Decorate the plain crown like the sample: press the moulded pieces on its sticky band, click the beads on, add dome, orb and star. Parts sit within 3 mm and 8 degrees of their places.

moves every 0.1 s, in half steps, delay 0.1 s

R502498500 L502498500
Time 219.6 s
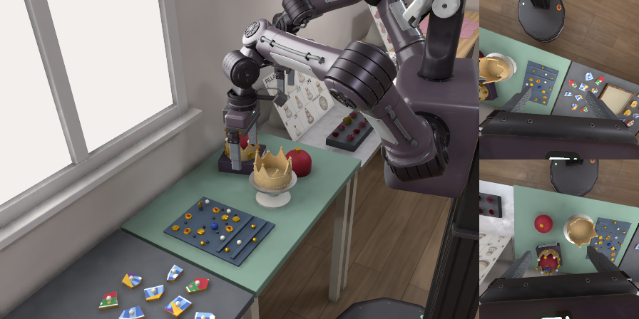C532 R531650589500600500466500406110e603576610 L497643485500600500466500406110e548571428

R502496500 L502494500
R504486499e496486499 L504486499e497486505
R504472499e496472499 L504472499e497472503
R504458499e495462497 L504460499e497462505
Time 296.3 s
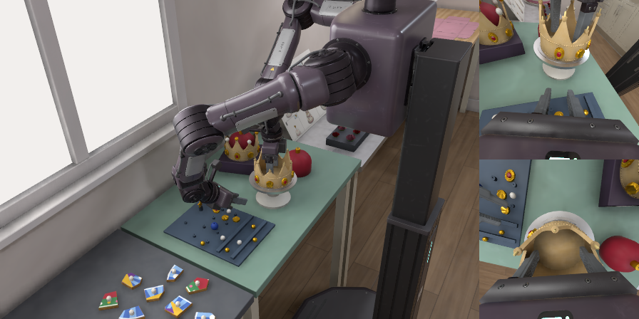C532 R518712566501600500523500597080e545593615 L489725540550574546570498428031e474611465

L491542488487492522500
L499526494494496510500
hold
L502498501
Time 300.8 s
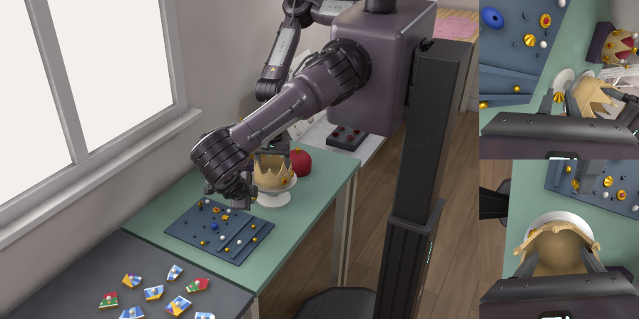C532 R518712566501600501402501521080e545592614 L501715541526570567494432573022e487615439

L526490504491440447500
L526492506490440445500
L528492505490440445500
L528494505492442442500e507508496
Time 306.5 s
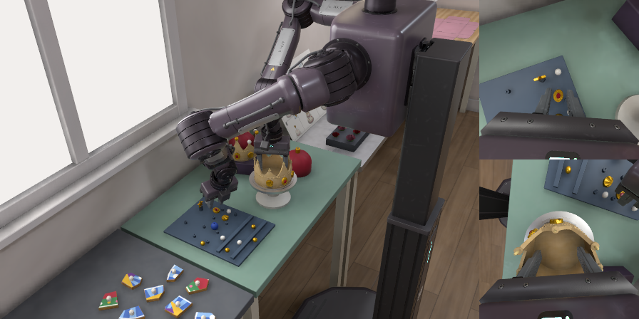C532 R518711566501600501402501521070e545592614 L469731551479591535586500551029e476618469

hold
hold
L500510502
L500520502500502500500
L502518501
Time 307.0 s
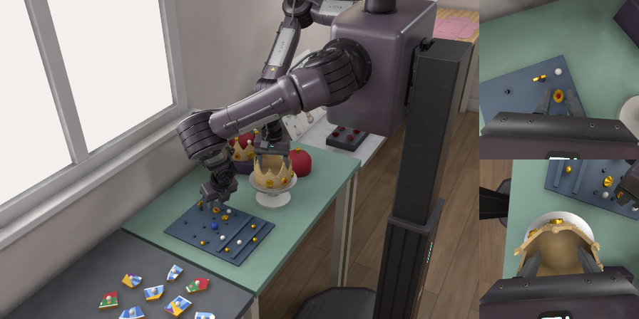C532 R518711566501600501402501521070e545592614 L469733552479592535586500551029e476619470

L502512500
hold
L502500500
hold
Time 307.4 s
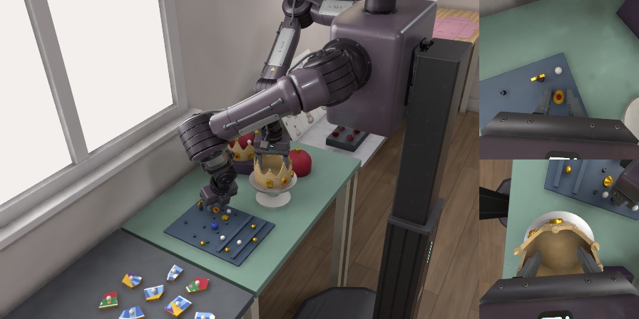C532 R518711566501600501402501521070e545592614 L469735552480591535586500551029e476620470

hold
L502498501500500502497
L502498501500500502496
L502498501500500500500
L502498500
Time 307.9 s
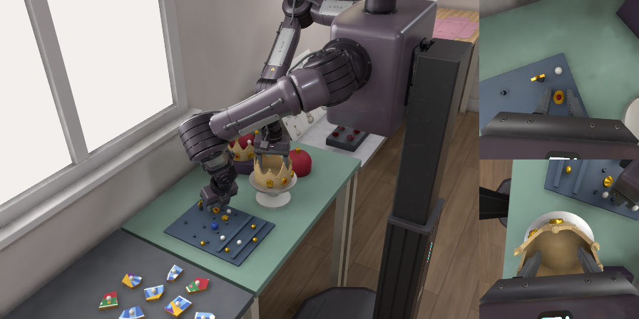C532 R518711566501600501402501521070e545592614 L469735552479591535586500551025e476620471

L502498500500500500497
hold
L502498501500500500497
hold
hold
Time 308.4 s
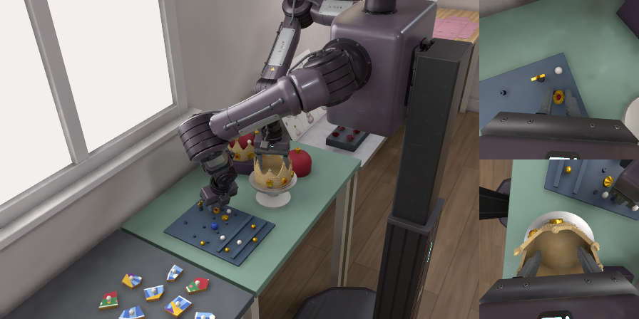C532 R518711566501600501402501521070e545592614 L469735552479591535586500551021e476620471

hold
L506482500503496495500
L513466501504490484500
L523464500508476467500
